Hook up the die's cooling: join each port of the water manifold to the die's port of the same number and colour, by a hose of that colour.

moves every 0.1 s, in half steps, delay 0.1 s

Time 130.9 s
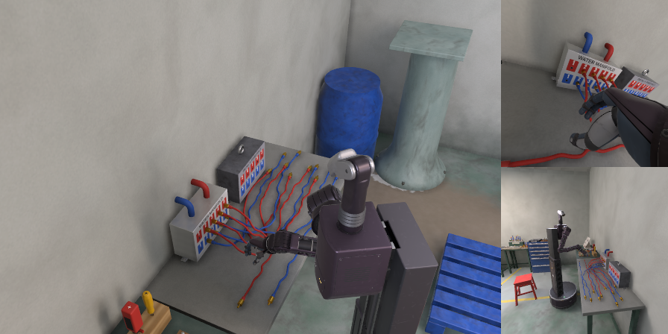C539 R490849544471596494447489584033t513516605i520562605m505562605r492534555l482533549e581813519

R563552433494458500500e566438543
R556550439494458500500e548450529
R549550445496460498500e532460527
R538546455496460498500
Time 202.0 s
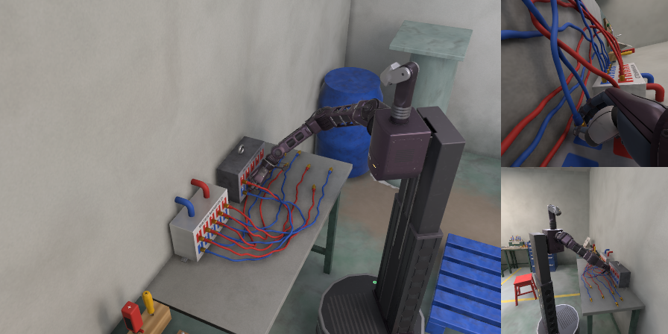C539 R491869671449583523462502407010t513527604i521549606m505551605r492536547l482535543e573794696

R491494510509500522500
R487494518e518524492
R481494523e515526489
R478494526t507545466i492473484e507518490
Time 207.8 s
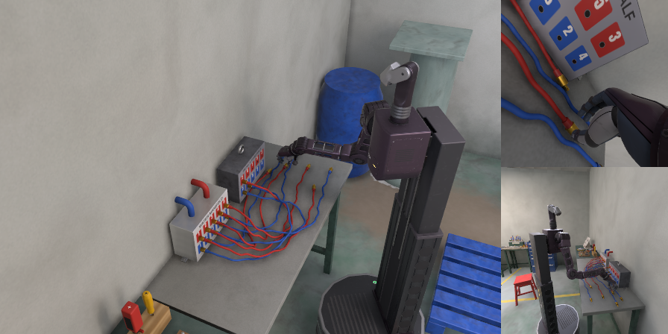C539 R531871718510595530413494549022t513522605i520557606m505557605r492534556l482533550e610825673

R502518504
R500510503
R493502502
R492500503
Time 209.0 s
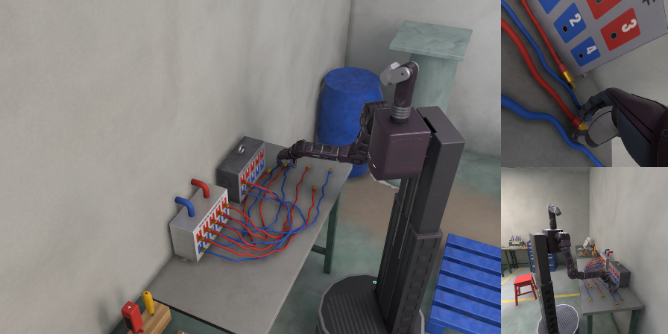C539 R530876720510595530413494549022t513522605i520557606m505557605r492534556l482533550e608825672

hold
R500500497
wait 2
Rt500506500i500494500m500495500
R503500497
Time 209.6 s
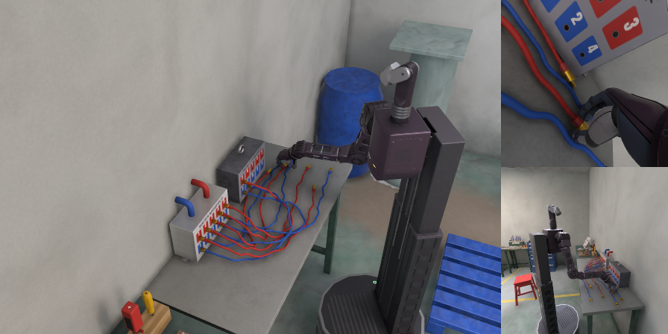C539 R530877720510595530413494549022t512522605i520557606m505556605r492534556l482533550e608825672

Rt500506500i500493500m500495500
Rt500501499i500493499m500500499
Rt501506498i500496499m500497499
Rt502515496i499494498m500494498r500500498l501500499
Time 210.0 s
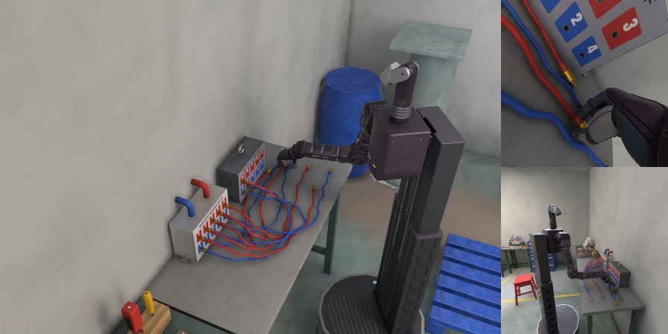C539 R530877720510595530413494549015t512525605i520551606m505554605r492534556l482533550e608825672

Rt502522492i498491496m499490496l501500498
R500502497t502523491i498489495m499489495r500500497
Rl501500498
Ri498488496r500500498l500500498
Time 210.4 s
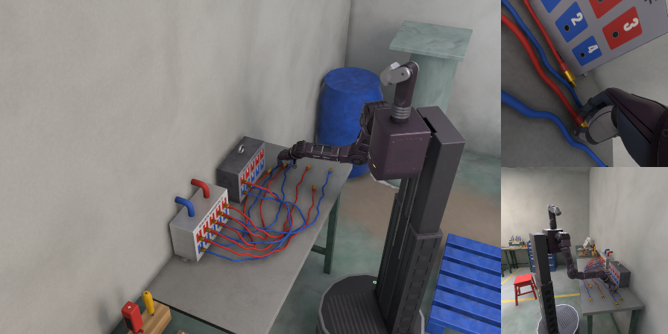C539 R530877719510595530413494549012t512528604i520552605m505553605r492534553l483533548e608825672

Rr500500498l500500498
hold
Rr500500498l500500498
R504490498500498500500
R514470497500494500500t503521492r500500498l500501498
R517454496500486500500
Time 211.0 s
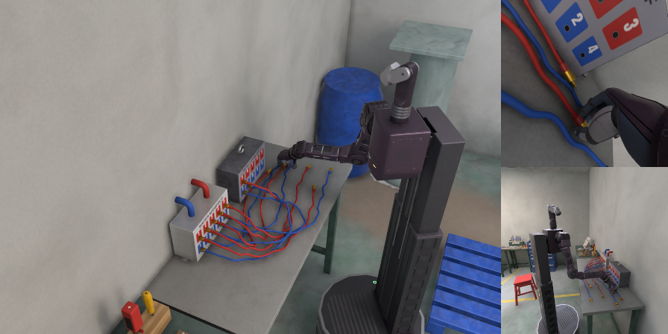C539 R530877719510595530413494548012t512528604i519551606m505553605r492534550l482533545e609825672

R515452495500472497500t502518493i499490496m500490496r499501498
R508458494500462497500t501515495i499491497m500492497l500501499
R502464491500458497500t501517494i499490497m500491497
R497466489499458499500t502520492i498490496m500490496r500501499
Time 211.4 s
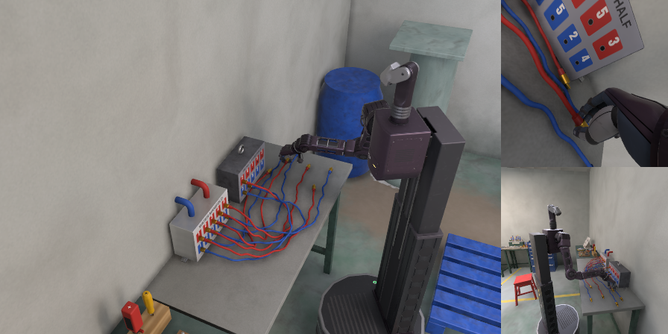C539 R533868719506595531406495533012t512527605i520551605m505553605r492534548l482534543e616822679

R492468485497458497500t502522492i498488496m500489496
R491470481497458497500r500501499
R486474474499458499500r500501500
R482476467499458499500m499489495
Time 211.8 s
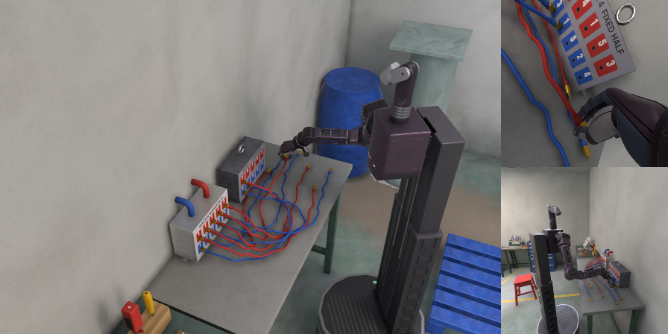C539 R532862716499595531400497506012t513528605i520551606m506553605r492535547l482535543e621814691

R479478461497460497500
R474478454497460497500
R471480449497458497500
R466482442499458499500
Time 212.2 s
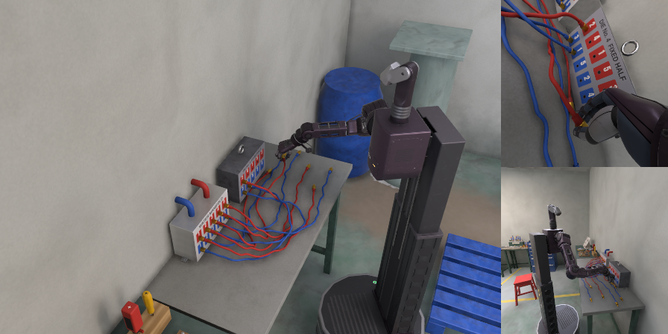C539 R528858709492595529402498478012t513527605i520551606m505553605r492536547l482535543e619806699

R465484438499458499500
R463484431499458499500
R461486427497458497500
R461488424497458497500
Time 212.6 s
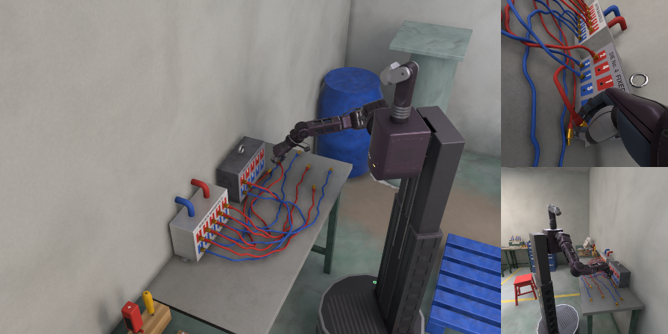C539 R521855698486596525412499452012t512527605i520551606m505553605r492536547l482535543e611801703

R461490424497458497500
R460492425499458499500
R460492425499458499500
R462494429497458497500
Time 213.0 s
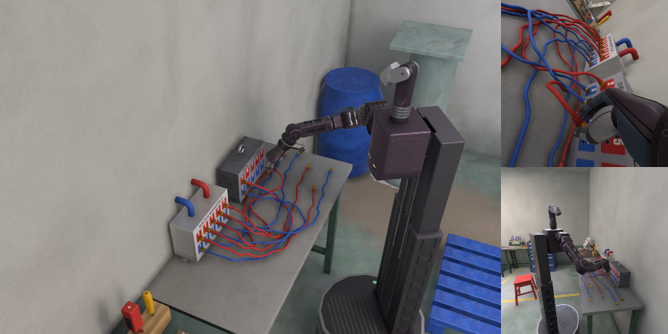C539 R513853683481596519430500429012t511527605i520550606m505553605r492536547l482535543e600800703

R463494434497458497500
R461496442497462497500
R454498450499466499500
R449498470499476499500
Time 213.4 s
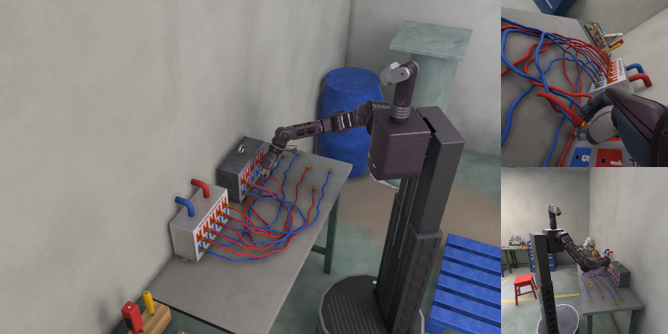C539 R505852671478597512452500412012t510527605i520550605m505553605r492536547l482535543e588802698

R449500497500488500500t506522491i498491496
R459498512
R479500511
R494498503
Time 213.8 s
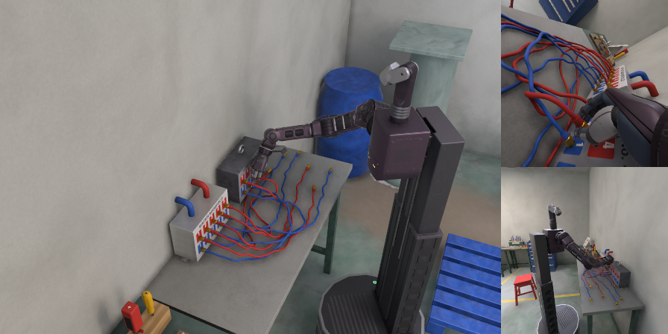C539 R496852668478597509462500407012t510527605i520550605m505553605r492536547l482535543e577803691

hold
hold
hold
hold
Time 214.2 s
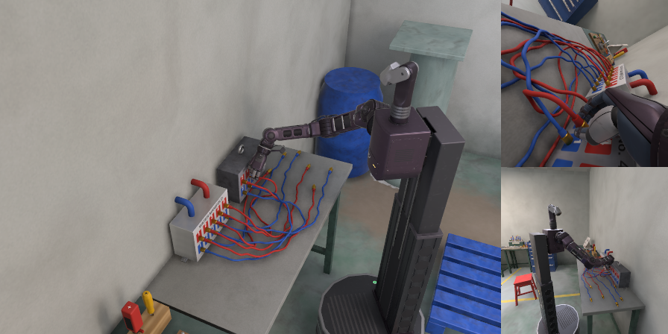C539 R495852669478597509462500408012t511527604i519550605m505553605r492536547l482535543e576802691

R503500497
hold
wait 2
R499494504t507522491
R495490509
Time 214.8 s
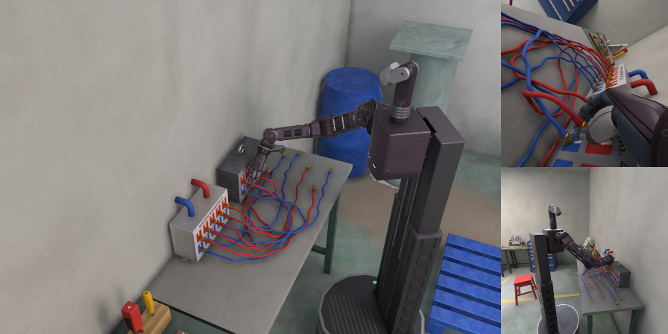C539 R495852669478597509462500408012t511527604i519550605m505553605r492536547l482535543e577803691

R492490509
R492496503
R492500500501502501500
R492502500503504506500
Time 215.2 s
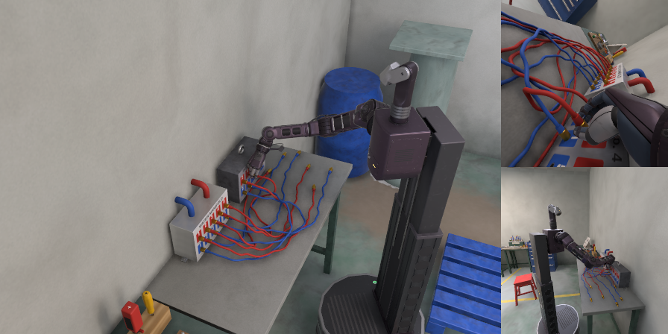C539 R493851670478597509462500408012t512527604i520551605m505553605r492536547l482535543e575802691

R493502499505510510500
R497504497506514514500
R498504496509516517500
R498504496509516517500
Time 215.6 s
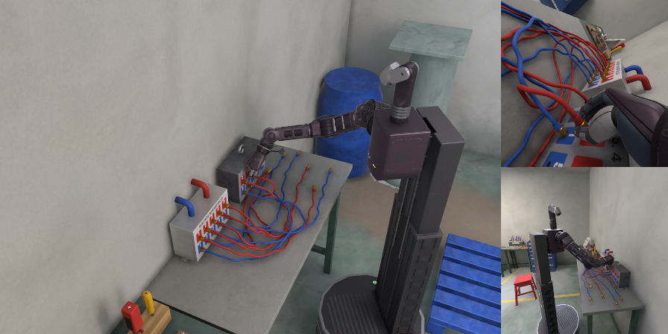C539 R492852671472595514456500410012t512528604i520551605m505553605r492536547l482535543e577803691

R497504497503512511500t505521492i498489496
hold
hold
hold
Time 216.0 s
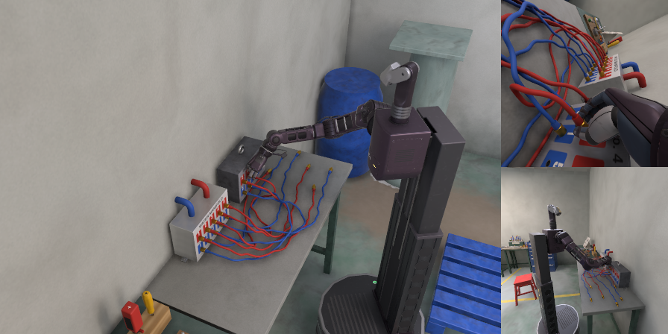C539 R492852670467593518450499413012t512528604i520551605m505553605r492536547l482535543e580804692

R499500501506500511500t506533483i497482493m499482491
R499502504512498522500t509546467i496474486m499475484l500500501
R497500506517498529500t510547465i496473485m500474483
R495500509517498532500
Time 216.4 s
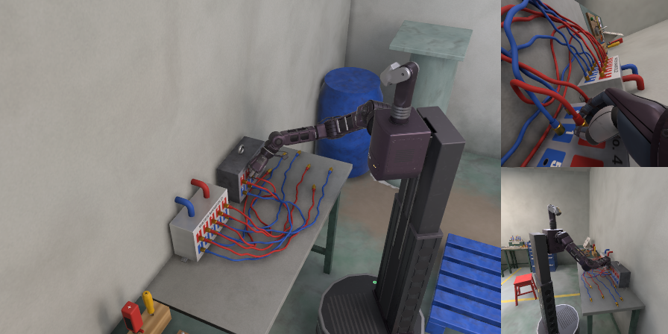C539 R492852670459588522451499413010t512529604i519551605m504553605r492536547l482535543e583805692

R495500509517498532500l500500499
R492500512515498530500m499474483
R486498515511500521500
R482496519
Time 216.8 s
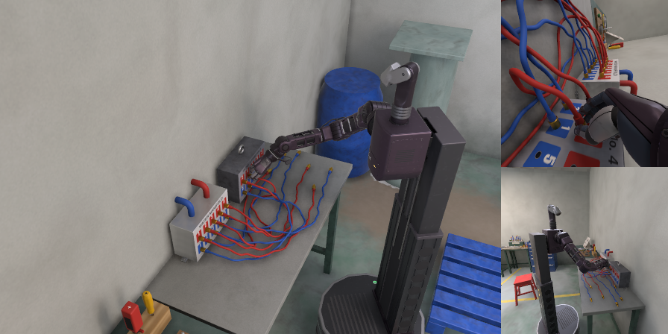C539 R491852671442576529453499412010t512529604i521550605m505553605r492536547l481535543e589808693

R480496522
R473496527t509546464i494474486m498474484
R470496530
R466496534
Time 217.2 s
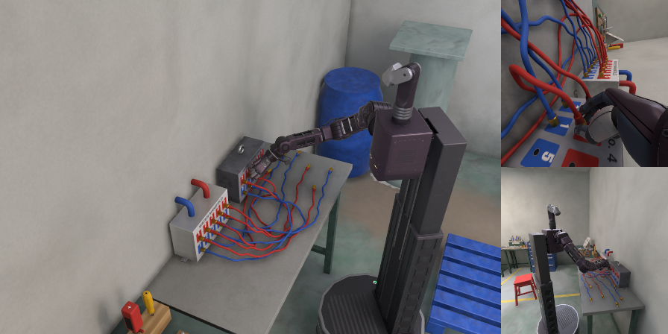C539 R491852672442576529454499411010t513530604i522551605m506554605r492536547l481535542e588807693

hold
R469498531503504506500
hold
Rt509542466
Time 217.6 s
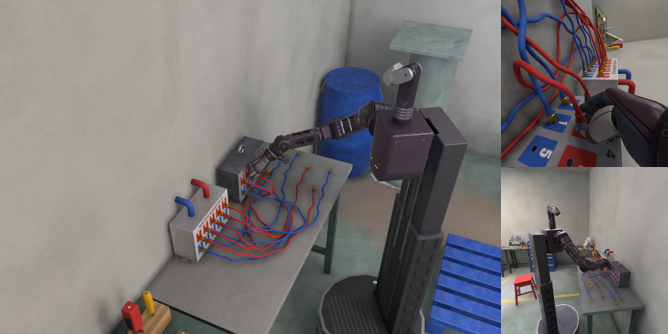C539 R489852673441575529454499411009t512533603i524553606m506556606r492536547l481535542e587807693

hold
R482502519t504525487i495485494m499484493
R496500504t499500500i500499500m500499500
R501502499t500498500i500502500m500502500
R503502497t499496500i499503500m500504500
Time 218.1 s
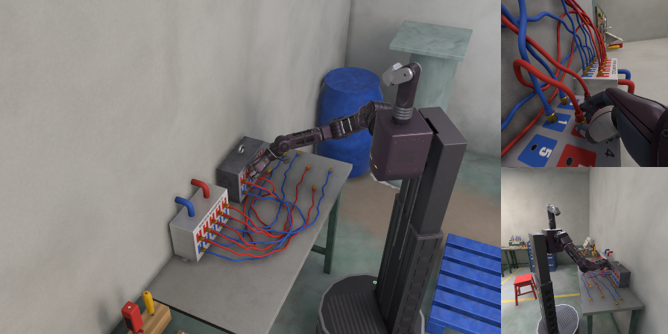C539 R489852673440575530454499411011t513532603i525554606m506557606r492536547l481535542e588807693

R515494498t500488500i500508499m500509499r500500501l500500501e517506502
R537480496t500485501i498509499m500510499r500499504l501498504e535502513
R558474496499508499500t500489501i496506499m499505499r500499503l500499503e554504515
R569478501493520499500t500495501i496501500m499497500r500499505l501498503e572516504
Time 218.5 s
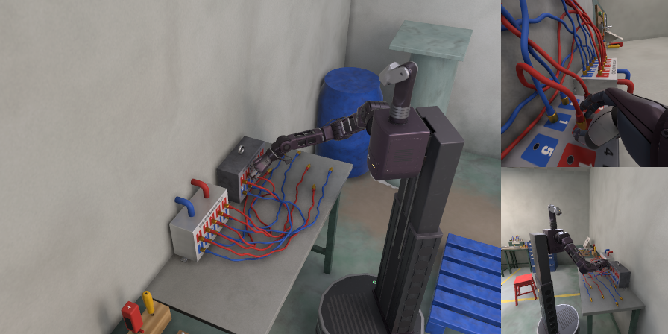C539 R492851673441574531453499412030t512522603i524562605m506566605r492535549l482534544e592808694

R574488508490532499500m500494500r500499504l500500504
R577494517489538498500i499498500r500499504
R583498522489542498500r500500502
R587500526489540498500r500500501
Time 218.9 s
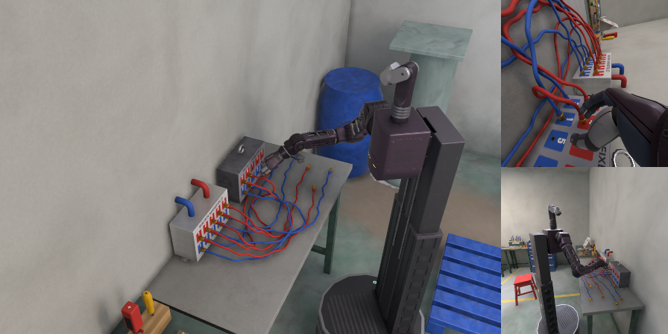C539 R507847675447577536438494422034t512517604i520563605m505563605r492534554l482533549e607812693

R593504529489540498500
R596508531490540496500
R599512534489540498500l501499501e598516441
R601516535489540498500
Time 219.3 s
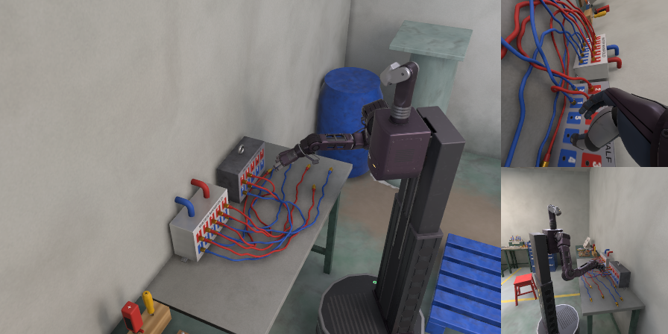C539 R525848681459581543419490442033t512517604i520563605m506562605r492534555l482533549e626817685

R601518535489540498500
R601520538490540496500
R599522540490540496500
R597524540489540498500
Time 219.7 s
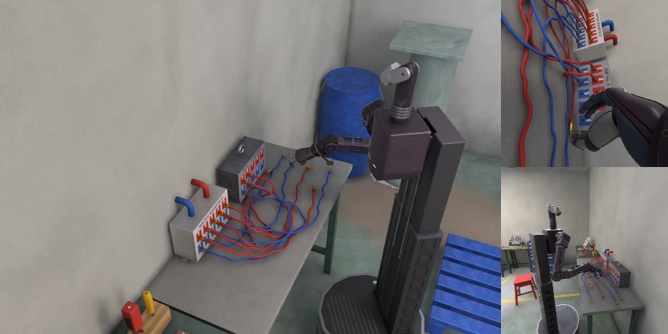C539 R545851688472585545406487467033t512517604i520563605m506562605r492534555l482532550e645817673

R592524539489540498500e563476458
R588524537489538498500
R582526538487538496500
R577528535487540496500
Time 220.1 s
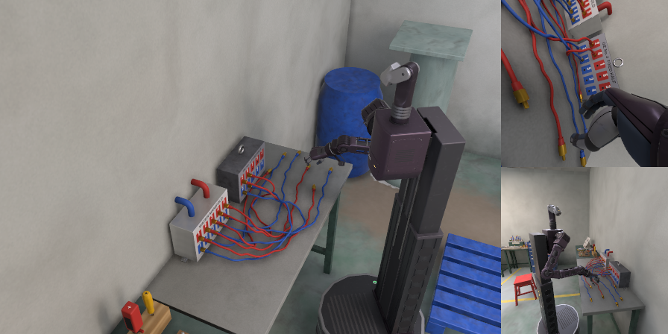C539 R564856697486589544401487494033t512517604i520563605m506562605r492534555l482532550e658813664

R568528533490540496500
R561530529490540496500
R551530528490540496500e500508465
R541528524489538498500e496506483
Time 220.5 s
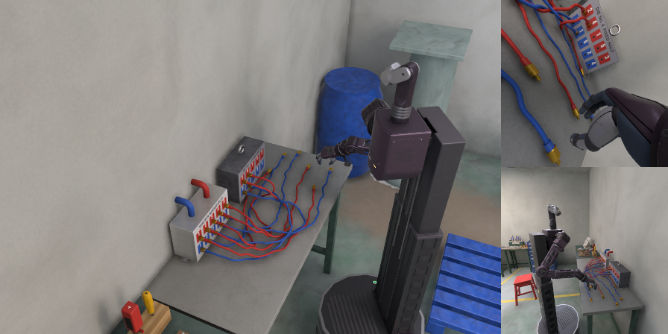C539 R579862703498592538403490521033t512517604i520563605m506562605r492534555l482532550e662812654

R529526519490534499500e496504496
R519524515493526499500e493506499
R509518508496516499500e492506500
Re494504500
